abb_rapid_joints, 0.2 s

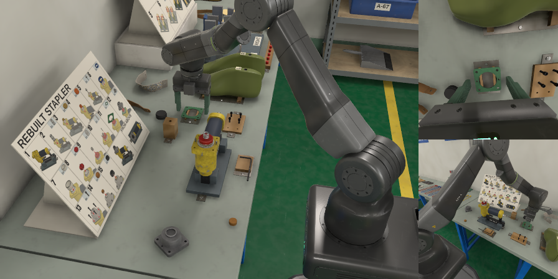R joints 30 54 65 0 61 60, 554 -363 829, 0 0 -100, -100 1 0, 80. Torso joints 403. Base. Camera 261 821 1673, 15 -77 -62, -98 -20 1
MoveAbsJ [30.2,54.4,65.2,0.1,60.6,60.2], vmax, fine, tool0;
g_MoveTo 80.3;
Set_torso [403.2];
Set_base [0.0,0.0,0.0];

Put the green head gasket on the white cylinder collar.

MoveAbsJ [30.2,55.0,65.5,0.1,59.6,60.4], vmax, fine, tool0;
